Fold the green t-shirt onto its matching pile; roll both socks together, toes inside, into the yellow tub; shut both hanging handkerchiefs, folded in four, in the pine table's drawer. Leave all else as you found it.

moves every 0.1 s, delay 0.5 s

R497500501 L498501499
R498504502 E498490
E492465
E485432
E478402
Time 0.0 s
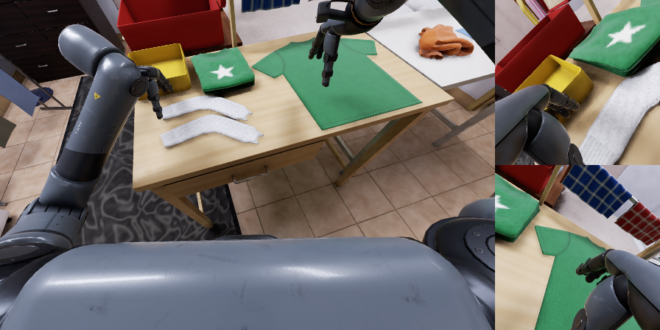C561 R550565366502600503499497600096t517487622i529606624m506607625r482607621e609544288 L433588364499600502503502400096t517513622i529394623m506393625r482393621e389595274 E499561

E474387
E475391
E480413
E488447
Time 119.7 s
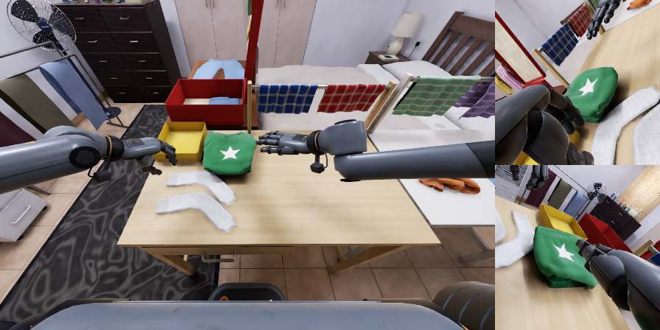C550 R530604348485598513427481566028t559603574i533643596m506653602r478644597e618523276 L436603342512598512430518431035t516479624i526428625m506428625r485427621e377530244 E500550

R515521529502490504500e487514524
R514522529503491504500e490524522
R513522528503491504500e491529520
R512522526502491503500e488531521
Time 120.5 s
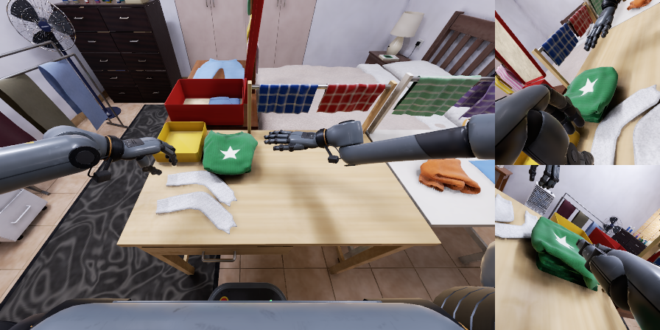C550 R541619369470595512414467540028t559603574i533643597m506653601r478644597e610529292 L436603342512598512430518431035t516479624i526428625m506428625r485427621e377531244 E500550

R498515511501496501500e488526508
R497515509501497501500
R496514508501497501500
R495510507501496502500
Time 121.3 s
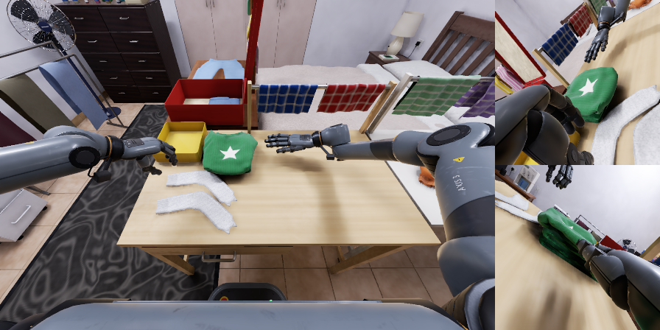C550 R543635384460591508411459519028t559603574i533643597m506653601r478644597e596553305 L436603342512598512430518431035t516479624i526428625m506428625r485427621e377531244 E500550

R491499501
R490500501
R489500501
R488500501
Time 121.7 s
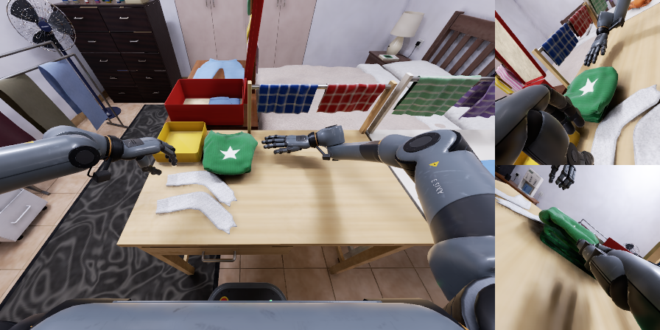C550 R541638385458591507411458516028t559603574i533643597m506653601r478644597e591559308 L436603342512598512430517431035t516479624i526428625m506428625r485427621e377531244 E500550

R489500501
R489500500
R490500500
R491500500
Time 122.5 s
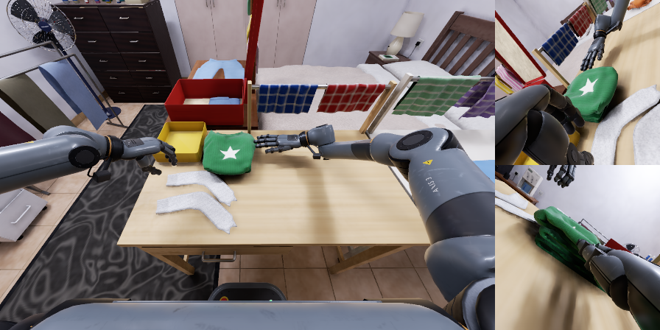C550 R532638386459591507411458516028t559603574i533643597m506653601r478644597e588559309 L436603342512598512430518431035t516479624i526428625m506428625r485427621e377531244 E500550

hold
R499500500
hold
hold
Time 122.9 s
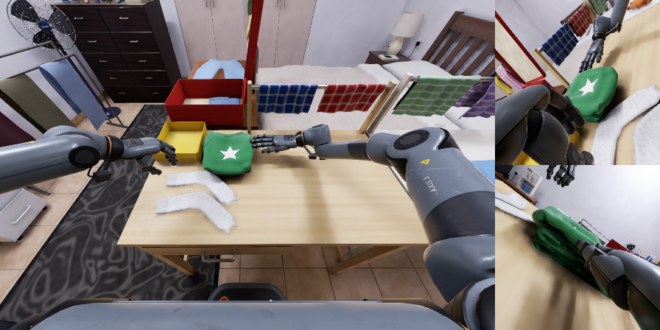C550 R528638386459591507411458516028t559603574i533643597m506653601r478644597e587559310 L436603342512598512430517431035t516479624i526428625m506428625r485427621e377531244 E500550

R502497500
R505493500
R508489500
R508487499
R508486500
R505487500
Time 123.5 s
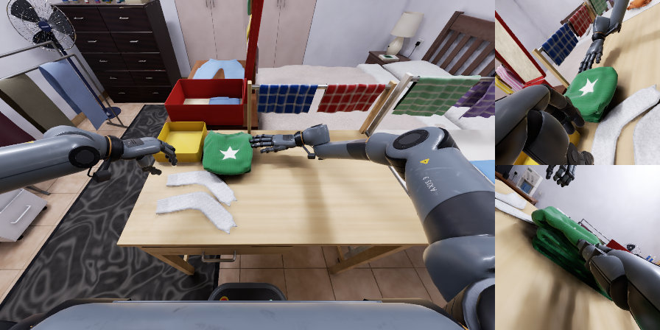C550 R527637386459591507411458516028t559603574i533643597m506653602r478644597e587559310 L436603342512598512430518431035t516479624i526428625m506428625r485427621e377531244 E500550

R500488501500500501500
R492489501
R486491502500500502500e495493502
R481492503
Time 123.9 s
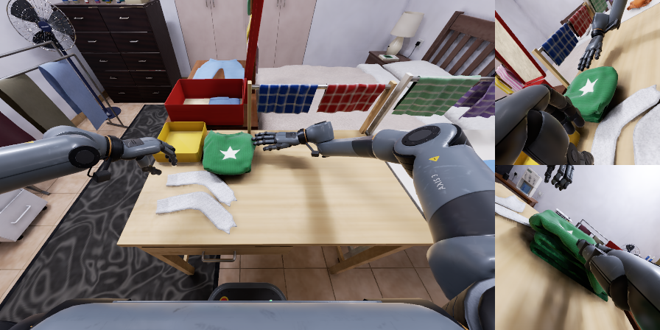C550 R530633386459591508411458516028t559603574i533643597m506653602r478644597e590556309 L436603342512598512430518431035t516479624i526428625m506428625r485427621e377531244 E500550

R478493503500500501500
R476495503500500502500
R474498503
R471500503501501501500
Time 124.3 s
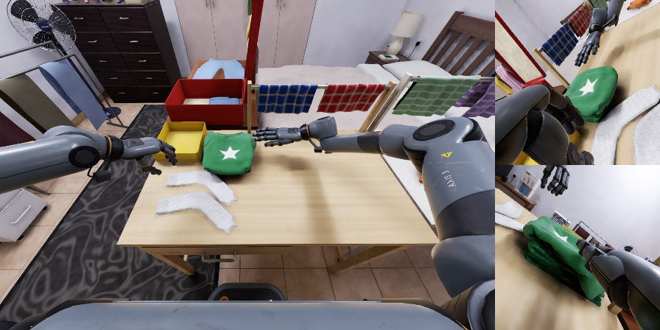C550 R530628387458590508411457516028t559603574i533643597m506653602r478644597e591552309 L436603342512598512430517431035t516479624i526428625m506428625r485427621e377531244 E500550

R466501504501501501500
R462502503500501502500
R460503503
R460504503501501501500
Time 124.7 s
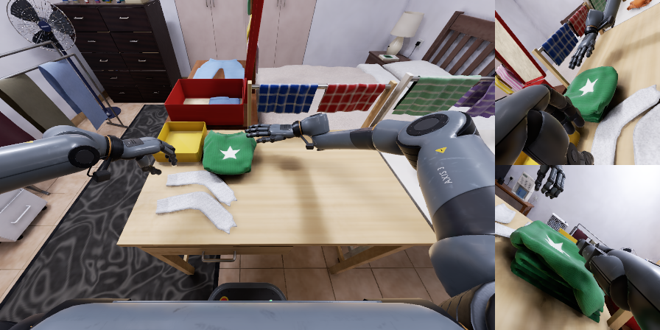C550 R521625388455589508412455516028t559603574i533643597m506653602r478644597e587551311 L436603342512598512430518431035t516479624i526428625m506428625r485427621e377531244 E500550

R463503503
R469503502501501502500
R477503502
R485504501501501501500
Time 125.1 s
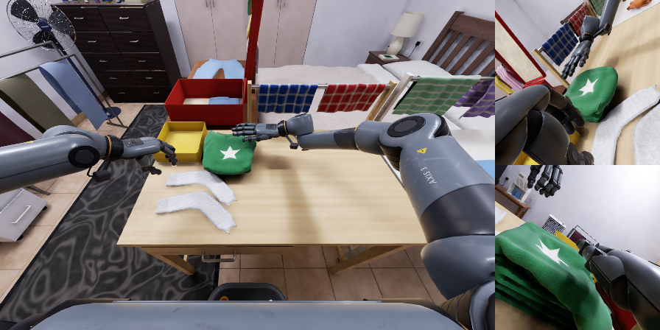C550 R506625390454588508413453517028t559603574i533643597m506653602r478644597e580554313 L436603342512598512430518431035t516479624i526428625m506428625r485427621e377531244 E500550

R493505501e494503499
R499506500e496503500
R500507500e497504499
R500508500
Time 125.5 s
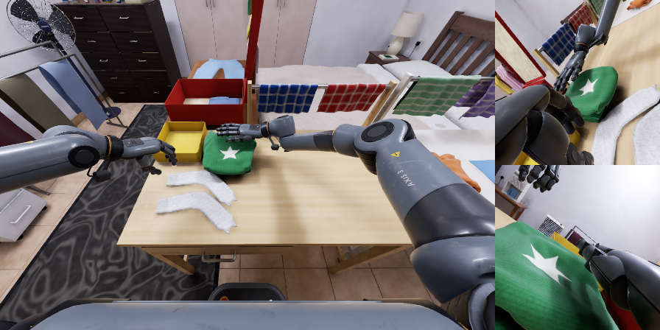C550 R492626391453588509414452517028t559603574i533643597m506653602r478644597e571559315 L436603342512598512430517431035t516479624i526428625m506428625r485427621e377531244 E500550

R500509500
R500510500
R500510499
R500511499
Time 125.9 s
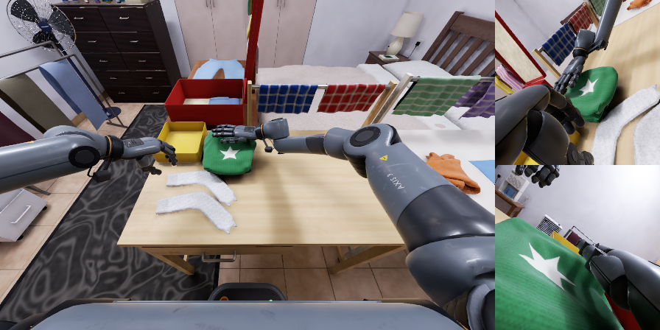C550 R486629391451587510415450518028t559603574i533643597m506653602r478644597e567561315 L436603342512598512430518431035t516479624i526428625m506428625r485427621e377531244 E500550

R500510500
R499509500
R500508500
R500507500
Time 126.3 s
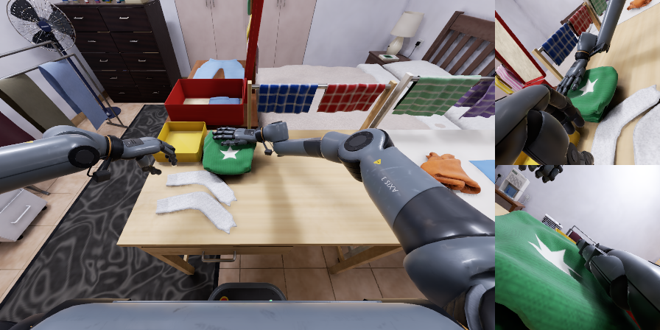C550 R486633392451587510415450518028t559603574i533643597m506653602r478644597e565564315 L436603342512598512430518431035t516479624i526428625m506428625r485427621e377531244 E500550

R500505500
R500503500
R500502500
Rm500499501
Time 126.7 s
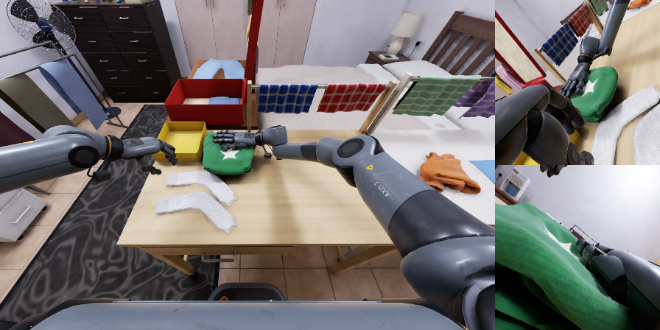C550 R486637391451587510415450518028t559603574i533643597m506653601r478644597e563568314 L436603342512598512430518431035t516479624i526428625m506428625r485427621e377531244 E500550

hold
hold
R500501500m500498501
R500502500500500501500
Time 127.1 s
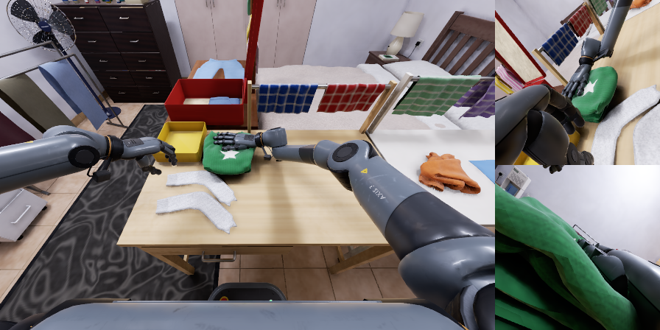C550 R486639391451587510415450518028t559603574i533643596m506654601r478644597e562570314 L436603342512598512430518431035t516479624i526428625m506428625r485427621e377531244 E500550

R500504500m500498502
R499505500
R499505500t500499500
R500505500500500500500
R499506500500500501500
Rt501500500m500498503
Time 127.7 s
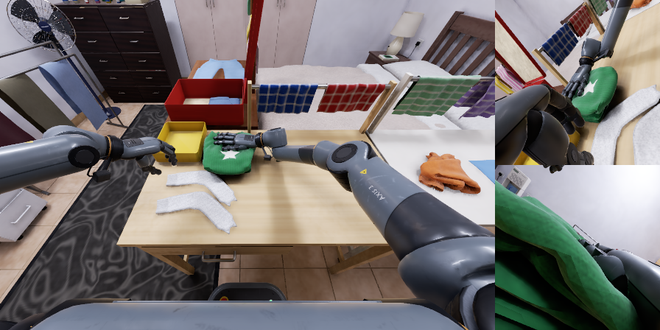C550 R486640392451586510416450518028t559603574i533643596m506653601r478644597e561571313 L436603342512598512430518431035t516479624i526428625m506428625r485427621e377531244 E500550

R500506499t500500501r500500501
hold
R500506499
hold
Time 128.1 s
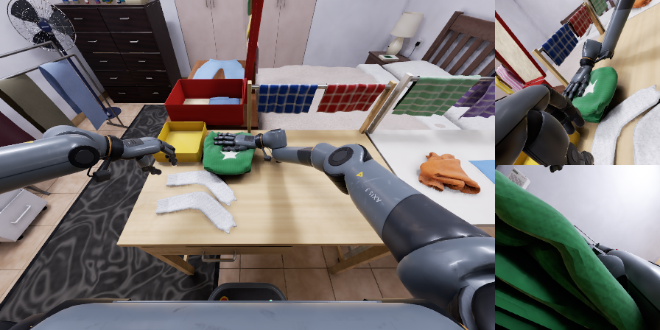C550 R486641392450586511416449518028t557603574i533643596m506653600r478644596e560573313 L436602342512598512430518431035t516479624i526428625m506428625r485427621e377531245 E500550

Rt501500500r500499501
R499504500m500497503
R499503500r500499500
R500503501
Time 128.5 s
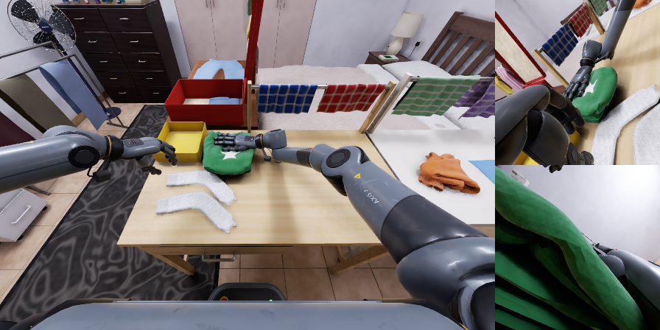C550 R486641392449586510416448518028t558603574i533643596m506653601r478645596e559574313 L436602342512598512430518431035t516479624i526428625m506428625r485427621e377531245 E500550

R500503503t500500499
R499503504
R499503504t499501500
R500503504m500499502
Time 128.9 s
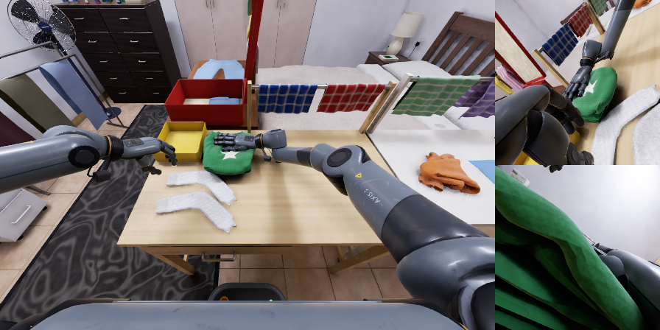C550 R486641392450586511416448518028t559603574i533643596m506653601r478644597e559573313 L436602342512598512430518431035t516479624i526428625m506428625r485427621e377531245 E500550

R500503504t498501500
R500505503499500500500m500499501e482508495
R500503504500500500500e483501497
R500500504t498500501e491497500
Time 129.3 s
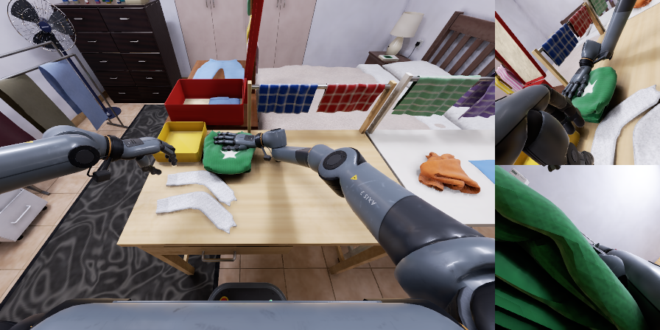C550 R486641393449586511416448518028t559603573i533643596m506652602r478644597e558575313 L436602342512598512430518431035t516479624i526428625m506428625r485427621e377531245 E500550

R500501502e498495502
hold
Rm500500501
Rm500501500
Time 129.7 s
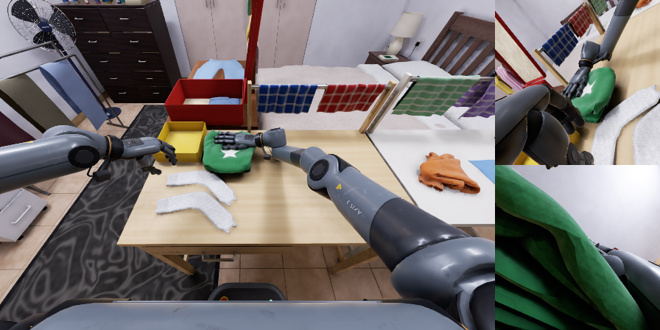C550 R486641395450586510416449518027t558604573i533643596m506652602r478644597e551578311 L436602342512598513430518431035t516479624i526428625m506428625r485427621e377531245 E500550

hold
Rt501500500
Rm500500499
hold
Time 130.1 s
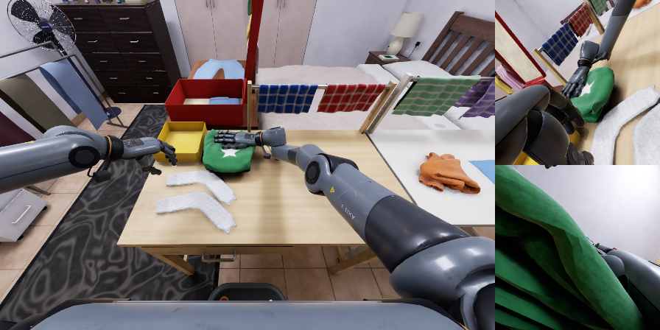C550 R486641395450586511416448518027t557603574i533643596m506652602r478644597e549576311 L436603342512598512430518431035t516479624i526428625m506428625r485427621e377531245 E500550

Rm500500498
R500502500m500500499
Rm500500498
Rm500500497
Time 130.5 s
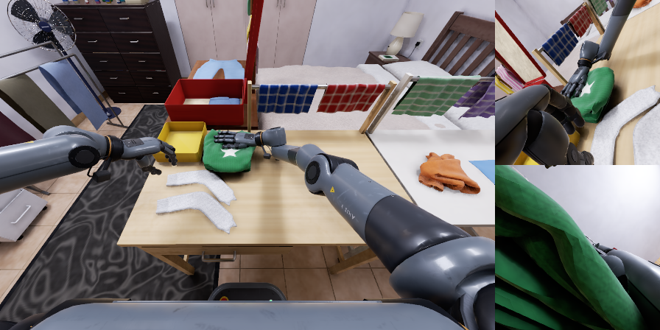C550 R486641395450586511416448518028t557603574i533643596m506652603r478644597e549576311 L436603342512598512430518431035t516479624i526428625m506428625r485427621e377531245 E500550

R501503499
R507509497498502499500m500503492e514488506
R504504491498501499500m500503494e527474511
R499494488500499500500m500503495e530475510
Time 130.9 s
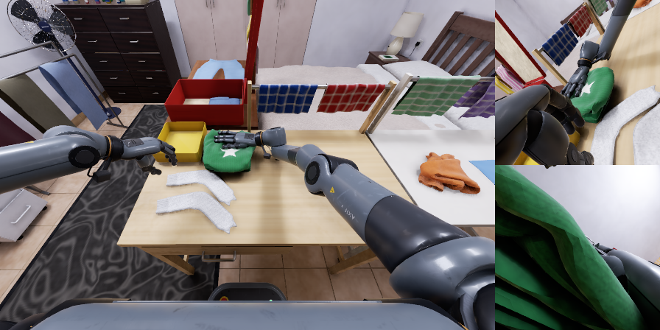C550 R486641395450586511416448518027t559603574i533643596m506651605r478644597e549576311 L436603342512598512430518431035t516479624i526428625m506428625r485427621e377531245 E500550

R498490491m500500502e522482505
R499486494501499501500m500499505e517483503
R500484495m500498505
R501483497500500500500
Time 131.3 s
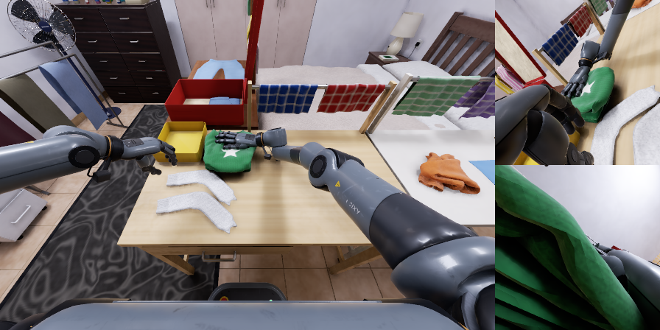C550 R487641395451586511416450520028t558603574i533643596m506653598r478644597e552574313 L436603342513598512430518431035t516479624i526428625m506428625r485427621e377531245 E500550

R502486497
R502489497500500499500
R502492495
R500495490
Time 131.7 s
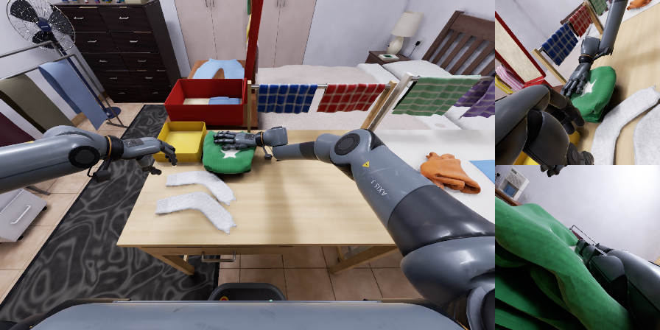C550 R486637391450586511416449518029t558603574i533643596m506654599r478644597e562564315 L436603342512598512430517431035t516479624i526428625m506428625r485427621e377531244 E500550

R499499484
R499501478
R499501472
R498501470
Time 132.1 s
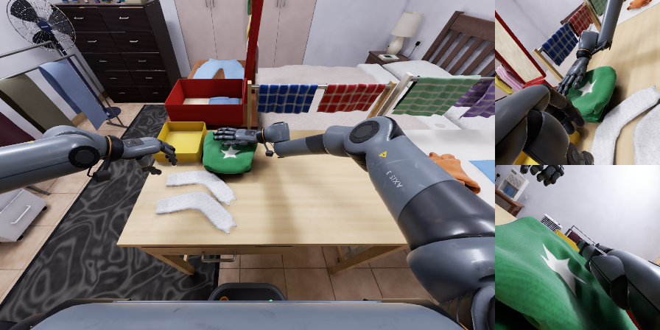C550 R487631389451587511415450519028t558603574i533643596m506653601r478644597e567558316 L436603342512598512430517431035t516479624i526428625m506428625r485427621e377531244 E500550

R498501470499499500500e519495494
R498501476
R498501484
R498502491
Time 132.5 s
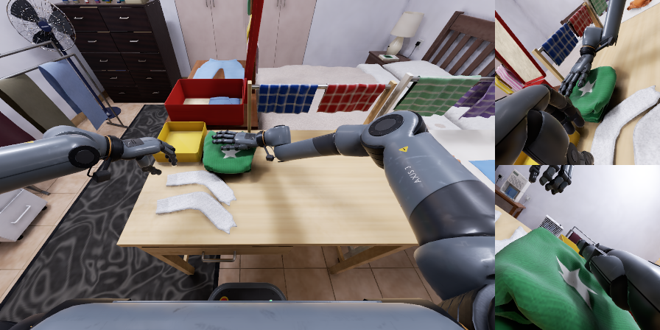C550 R487630382451587511415450518028t558603574i533643596m506653601r478644597e574554315 L436603342513598512430518431035t516479624i526428625m506428625r485427621e377531244 E500550

R498503497
R498504499
R499506500
R499508500500500501500
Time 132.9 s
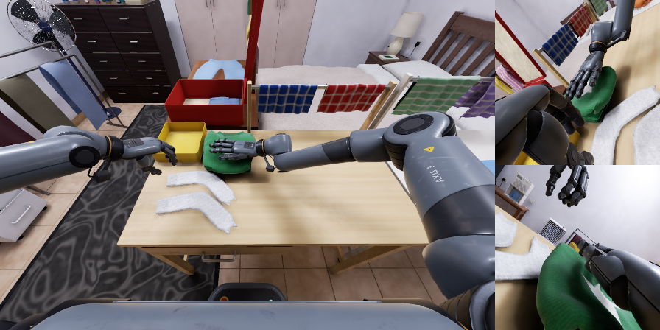C550 R486631370451587511415450518028t558603574i533643596m506653601r478644597e582553313 L436603342512598512430518431035t516479624i526428625m506428625r485427621e377531244 E500550

R499510500
R500510500
R499509500
R499510500
